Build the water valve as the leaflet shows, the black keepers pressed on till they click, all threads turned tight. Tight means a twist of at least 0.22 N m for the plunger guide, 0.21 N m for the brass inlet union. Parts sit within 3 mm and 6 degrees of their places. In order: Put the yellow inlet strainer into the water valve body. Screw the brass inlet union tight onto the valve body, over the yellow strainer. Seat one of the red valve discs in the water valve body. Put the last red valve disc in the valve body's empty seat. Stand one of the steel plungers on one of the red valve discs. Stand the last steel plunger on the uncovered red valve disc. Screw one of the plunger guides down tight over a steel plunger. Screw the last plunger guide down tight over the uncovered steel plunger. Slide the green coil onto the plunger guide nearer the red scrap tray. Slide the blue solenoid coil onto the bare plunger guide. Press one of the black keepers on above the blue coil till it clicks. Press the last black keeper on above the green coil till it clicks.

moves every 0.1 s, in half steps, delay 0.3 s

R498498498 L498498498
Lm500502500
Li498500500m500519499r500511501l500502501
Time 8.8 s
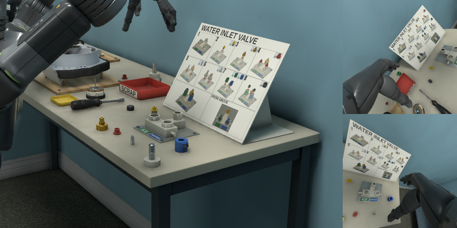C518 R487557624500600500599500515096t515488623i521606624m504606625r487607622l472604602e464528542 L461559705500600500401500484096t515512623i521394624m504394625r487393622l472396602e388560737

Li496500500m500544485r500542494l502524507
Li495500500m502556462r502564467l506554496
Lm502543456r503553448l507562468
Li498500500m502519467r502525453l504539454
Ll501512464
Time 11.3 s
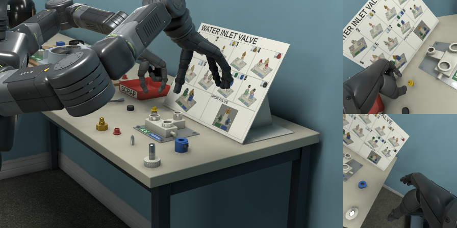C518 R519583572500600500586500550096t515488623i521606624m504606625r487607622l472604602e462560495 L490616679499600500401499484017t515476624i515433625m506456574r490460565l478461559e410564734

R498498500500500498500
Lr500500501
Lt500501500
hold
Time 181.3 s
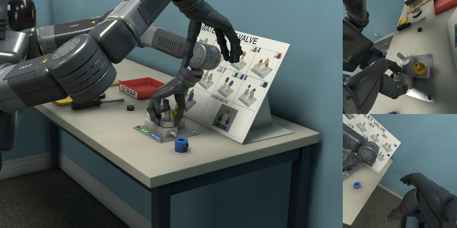C518 R523565566500600500585500552096t515488623i521606624m504606625r487607622l472604602e461554498 L501624631500600499594499465036t518477624i525426625m506427625r490457556l478458551e465565667

L498484508500394500500t499506500i500497500m500497500r500502504l501502503e484496572
L496492506500390500500t498505500i499499500r500501503l501502506e476494587
L496496504500390500500r500501506l501501503e464506601
L494498504500388500500l501502503e456518609
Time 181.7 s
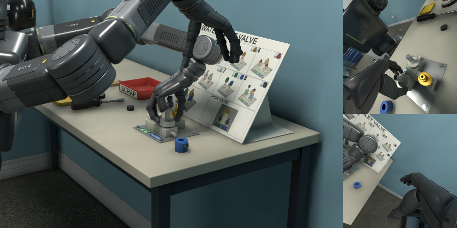C518 R523565566500600500585500552096t515488623i521606624m504606625r487607622l472604602e462554498 L501621631501600500599499512041t517479625i525423625m506424625r490457556l478458551e464564673

L494498504498388500500r500500504l501502503
L494498502498390500500r500500502e442482587
L496496502500390498500r500500502
Re502500502 L494498500500390498500r500500502l500499501e441442549
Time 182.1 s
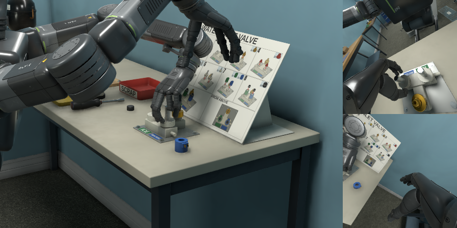C518 R523565566500600500585500552096t515488623i521606624m504606625r487607622l472604602e461554498 L501620632500600501561499580047t516484625i524422625m506422625r490459562l478460556e457565693

L494498498500398498500r500500502
L496498498498408500500r500501501l500499501e460404491
L496498498498420500500r500501501e473406467
L498498498500432500500
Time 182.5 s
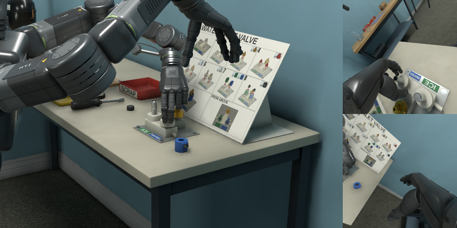C518 R523565567500600500585500552096t515488623i521606624m504606625r487607622l472604602e462554498 L500620632500600501485499599047t515484625i524422625m506422625r490459565l479462558e445558708

L498498498500442500500
L498496500500452500500
L496496500500456500500e486428412
Re498494500 L496498500500456500500e493458440
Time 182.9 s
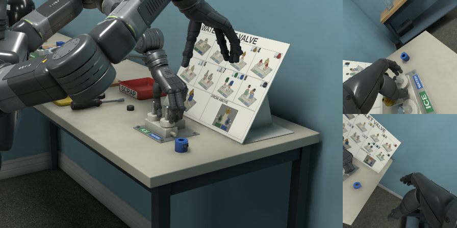C518 R523565567500600500585500552096t515488623i521606624m504606625r487607622l472604602e462554498 L500620632500600500432500573047t515484625i524422625m506422625r490460566l479461559e438538703

L496500500500452500500e501488476
L500498502500446498500e512514506
L500498502500434498500e526534517
L498498500500422500500e538544513
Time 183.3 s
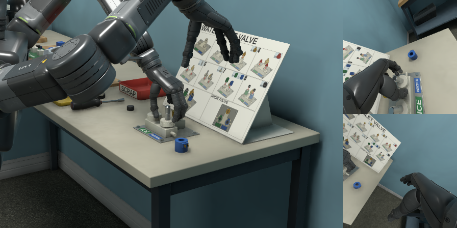C518 R523565566500600500585500552096t515488623i521606624m504606625r487607622l472604602e462554498 L500620631500600500412499547047t515484625i524422625m506422625r490460566l479461559e435523686

L498496498500406500500e552550493
L498500498500396500500e555538455
L500506500500390500500e561546443
L500512500500398500500e563566453
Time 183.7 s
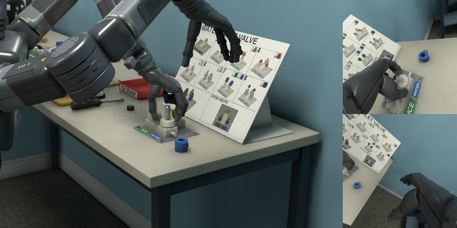C518 R523565567500600500585500552096t515488623i521606624m504606625r487607622l472604602e461554498 L500620632500600500400500502047t515484625i524422625m506422625r490460566l479461559e440528688

L498518502500432500500e547562475
L496516504502468500500e528542487
L496506504502488500500
L496502502
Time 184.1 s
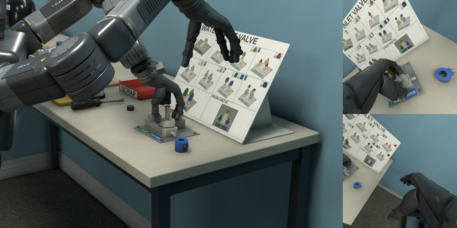C518 R523565566500600500585500552096t515488623i521606624m504606625r487607622l472604602e461554498 L500621631500600500421500439047t515484625i524422625m506422625r490460566l479461559e452539680

hold
hold
hold
hold
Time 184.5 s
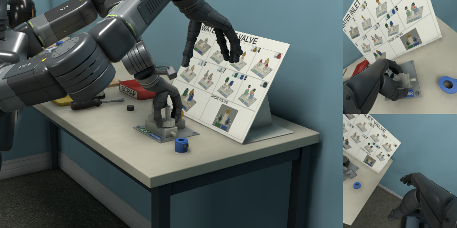C518 R523565567500600500585500552096t515488623i521606624m504606625r487607622l472604602e461554498 L500624631500600500437501422047t515484625i524422625m506422625r490460566l479461559e455544678

hold
L498498502
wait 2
L498498502498502500500t500496500i500504500m500504500
L498498502498504500500t500495500i500505500m500505500
L498498502500508500500t500495500
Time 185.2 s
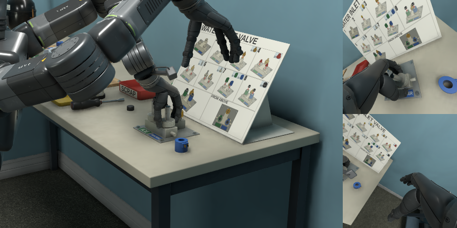C518 R523565566500600500585500552096t515488623i521606624m504606625r487607622l472604602e461554498 L500624631500600501437501423047t515484625i524422625m506422625r490460566l479461559e455544678

L498498502500510500500t500495500i500499500m500505500
L496498500500514500500t500496500i500499500m500499500
L496498500500520500500t499496500m500499500
L498498500500532500500t499495500
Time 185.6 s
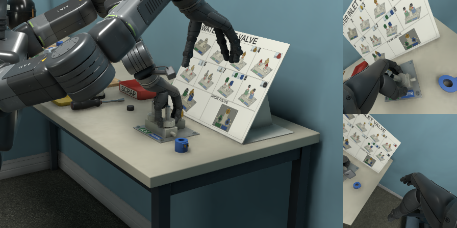C518 R523565566500600500585500552096t515488623i521606624m504606625r487607622l472604602e461554498 L500624632500600500434500425040t515480625i524426625m506426625r490460566l479461559e455544679

L498498500500548500500t499499500m500501500e485498536
L496498502500574500500t500494499i500503500m500505499r500500499
L496498502498596500500t501488497i499507499m500508498r500500497l500500497e462508585
L496498502498606500500t502483495i499509498m500510497l501500497
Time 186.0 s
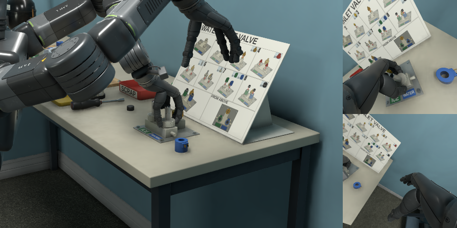C518 R523565566500600500585500552096t515488623i521606624m504606625r487607622l472604602e461554498 L500624631500600500421500439037t515476625i524424625m506425625r490460566l479461559e454544683

L496498502498608500500r500500497e454520585
L498498502498596500500t501489497i500506499m500508498r500500497l501499498
L498498500500586498500t501487497i500507499m500509498l501499498
L498498500500578498500r500500497l500500498
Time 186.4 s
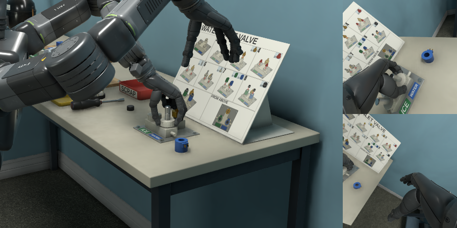C518 R523565567500600500585500552096t515488623i521606624m504606625r487607622l472604602e461554498 L500624632499600500400499493034t515475624i523426625m506426625r490460564l479461557e447546698

L498498500498570500500t500488497i499505499m500507498r500500497l500500498
L498496498498566500500l500500498e503558526
L498496498500570500500r500499497l500499498e511586526
L498498500500572500500t502485496i499506499m501508498l500499498e518594514
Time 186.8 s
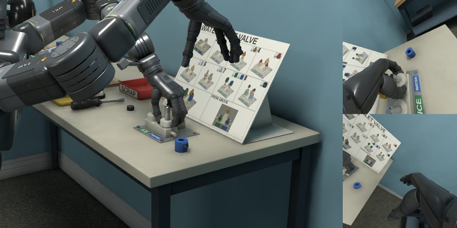C518 R523565567500600500585500552096t515488623i521606624m504606625r487607622l472604602e461554498 L500624632500600500420500560034t515475624i524426625m506426625r490460560l479460554e440550709

L498498500500582500500t502483496m501509498e526592497
L498498500500592498500t502482495i499507499r500499499l500499499
L498498500500602500500t501487498i500505500m500507499l500499499
L498498498500608500500t501486497r500499499
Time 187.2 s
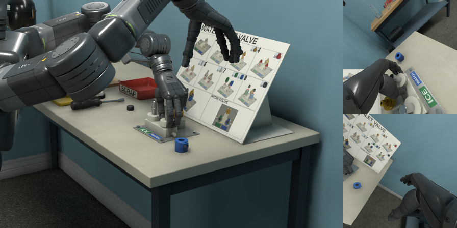C518 R523565567500600500585500552096t515488623i521606624m504606625r487607622l472604602e461554498 L500624632500600500459500591034t515476624i523427625m506426625r490459557l478459552e442566714

L498498498500612500500t501484496i500506499m500509498r499499499e562518415
L498498498500612500500t501481495i499507499m500509497
L498498498502612500500r499498499e554488395
L498498496502612500500t501482495
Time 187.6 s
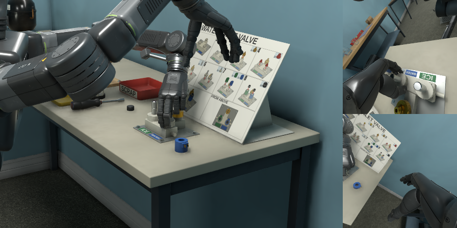C518 R523565567500600500585500552096t515488623i521606624m504606625r487607622l472604602e461554498 L501624633500600500521500598034t516476625i524427625m506427625r490459557l478458551e451578706

L498498496502612498500r500499500e538482393
L496498496502612500500e526468401
L496498498502610498500e514438414
L494498498502608498500e504428426
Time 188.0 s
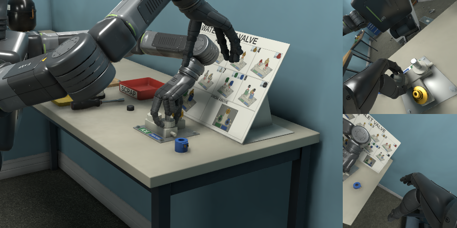C518 R523565567500600500585500552096t515488623i521606624m504606625r487607622l472604602e461554498 L501624632500600499590501543034t517477625i524428625m506428625r489457556l478458551e462577685

L494496500504572500500t497481495m500506498
L494496502504530500500
hold
hold
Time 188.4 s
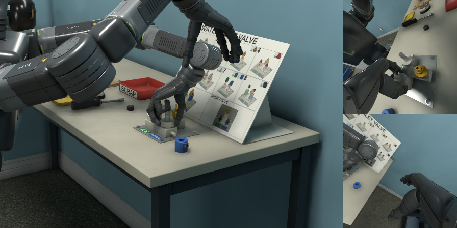C518 R523565566500600500585500552096t515488623i521606624m504606625r487607622l472604602e461554498 L501624631500600499595500469034t519477624i524427625m506428625r490457556l478458551e465567669

L494496502502498498500t497485497i499505499m500505499
L494496500502492498500t499494499i500502500m500502500
L496492500502478498500t501500500i500499500m500499500
L498486502502458498500t500501500i500498500e500500508
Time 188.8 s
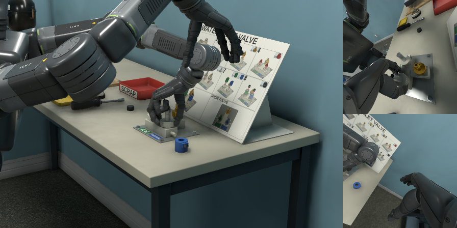C518 R523565567500600500585500552096t515488623i521606624m504606625r487607622l472604602e461554498 L501624632499600500593500464034t518477624i524427625m506428625r490457556l478458551e465565666

L500480504502428498500t500501500i500498500m500497500e493494528
L500478508500402498500t500501500i500498500m500497500e489490554
L500486508500392500500t500505500i500495500m500494500r500501501l500500501e480496576
L498494508500388500500t499506500i500496500m500496500r500502503l500502504e474500593
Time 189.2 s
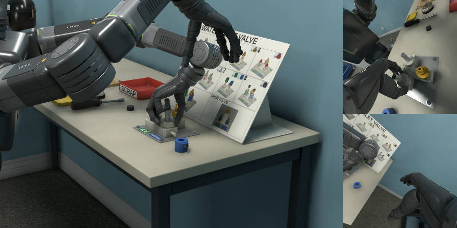C518 R523565566500600500585500552096t515488623i521606624m504606625r487607622l472604602e461554497 L500623631500600500599500485038t518479625i524426626m506428625r490457556l478458551e465566668

L496498506500388500500t498504500i500498500r500501503l500501503e464504603
L496498506500388500500r500502506l500501504e454508607
L496498504500388498500t498500500r500500504
L496498502500388498500r500501503l501502504
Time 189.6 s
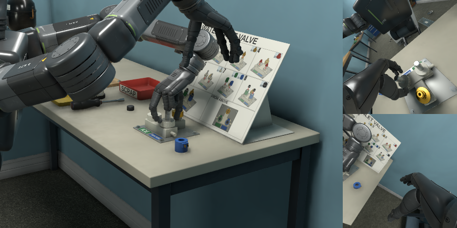C518 R523565567500600500585500552096t515488623i521606624m504606625r487607622l472604602e461554498 L501621632500600500581500559047t517484625i524422626m506422625r490458558l478459553e461564682

L496498502500388498500r500500502
Re502502502 L496498502500392498500r500500502l501501503e443444549
L496498500500398498500r500500502
L496496498500408498500r500500502
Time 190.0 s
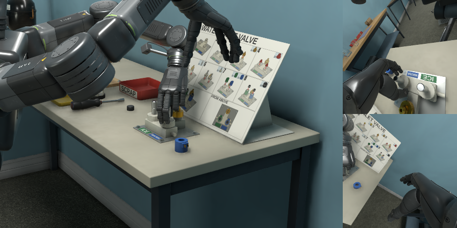C518 R523565567500600500585500552096t515488623i521606624m504606625r487607622l472604602e461554498 L500620632500600500513500599048t515485625i524422626m506422625r490459563l478461557e451563703

L496498498498422498500
L496498498498432500500
L498498498500442500500e484402422
L498496500500450500500
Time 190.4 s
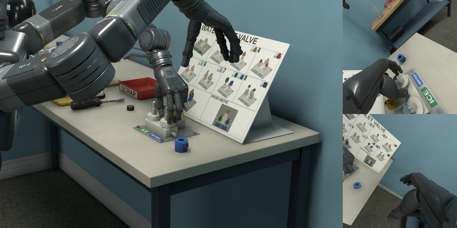C518 R523565567500600500585500552096t515488623i521606624m504606625r487607622l472604602e461554498 L500620632500600501446499584048t515485625i524422626m506422625r490459565l479461559e440549708

L496498502500454500500e488428412
L496498502500454500500e493458440
L498498500500452500500e504492478
L498500500498446500500e516520510
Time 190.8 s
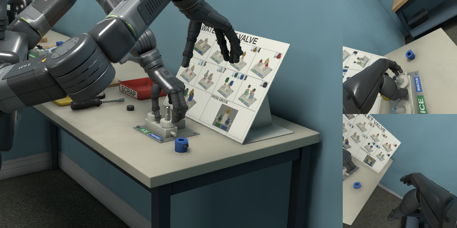C518 R523565566500600500585500552096t515488623i521606624m504606625r487607622l472604602e461554498 L500620632500600500417500556048t515485625i524422626m506422625r490459565l479461559e436528693

L500498500498432500500e528536519
L498498500500416500500e542548509
L498498498500402500500e554550483
L498500498500394498500e555538451
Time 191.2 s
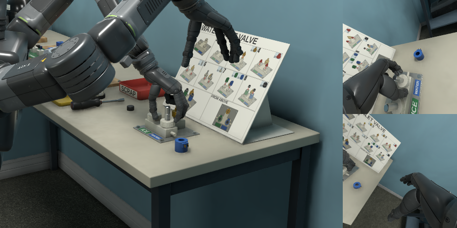C518 R523565566500600500585500552096t515488623i521606624m504606625r487607622l472604602e461554498 L500621632500600500404500528048t515485625i524422626m506422625r490459565l479461559e436524687

L500506498500390500500e563552445
L498514500502406500500e561568461
L498518502502442502500e544558477
L496516504500472500500e524536487
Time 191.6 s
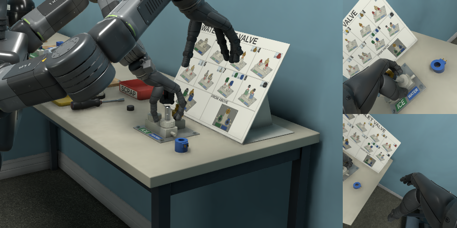C518 R523565567500600500585500552096t515488623i521606624m504606625r487607622l472604602e461554498 L500621632501600500412500452048t515485625i524422626m506422625r490459565l479461559e446533684

L496506502500490500500
L496500502
hold
hold
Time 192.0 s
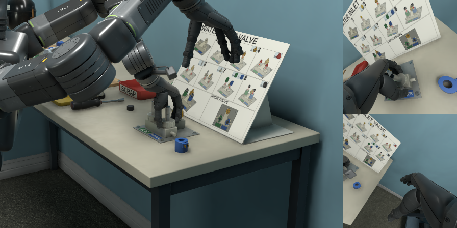C518 R523565566500600500585500552096t515488623i521606624m504606625r487607622l472604602e461554498 L500624631500600500436500423048t515485625i524422626m506422625r490459565l479461559e455544679

L500498502500502500500t500494499i500506499m500505500
L498498502500504500500i500506499
L498498502500506500500i500505500
L496498502500510500500t500496500i500499500m500499500
L496498500500514500500m500499500
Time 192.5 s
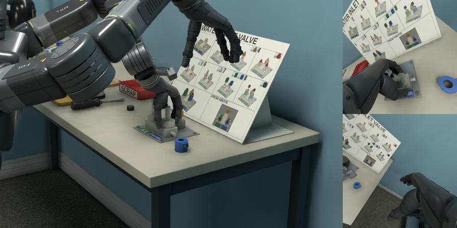C518 R523565566500600500585500552096t515488623i521606624m504606625r487607622l472604602e461554498 L500624631500600500436500423046t515484625i524423625m506423625r490459565l479461559e455545678

L496498500498520500500t500497500
L498498500498532500500i499503500m500503500
L498498502500548500500t500492499i499506500m500506499r500500498l500500498
L496498502500574500500t500486497i499509499m500509498r500500497l501500497e473500561
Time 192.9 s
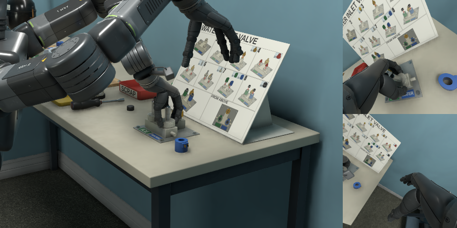C518 R523565566500600500585500552096t515488623i521606624m504606625r487607622l472604602e461554498 L500624632500600501431500428038t516478624i524425625m506425625r490459565l479461559e455544680

L494498502498598500500t500485496i499509498
L494498502498606500500t500484496i499510498m500509497r500500497l501499497e456520591
L496498502498608500500m500510497r500500497e454522585
L498498500500596500500l500499498
